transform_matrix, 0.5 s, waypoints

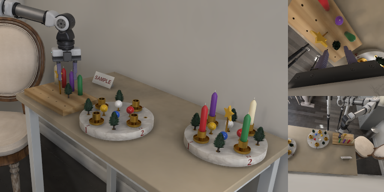R 635 -33 120, 0 -1 -100, 82 -57 1, 50. Base. Camera -251 -1058 575, 76 54 -37, 59 -80 5
matrix: 0.569 0.822 0.004 0.635 0.822 -0.569 -0.008 -0.033 -0.004 0.007 -1.000 0.120; gripper: 0.050
base: 0.000 0.000 0.000

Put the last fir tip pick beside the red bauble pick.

matrix: 0.570 0.822 0.005 0.636 0.822 -0.570 -0.008 -0.032 -0.004 0.009 -1.000 0.057
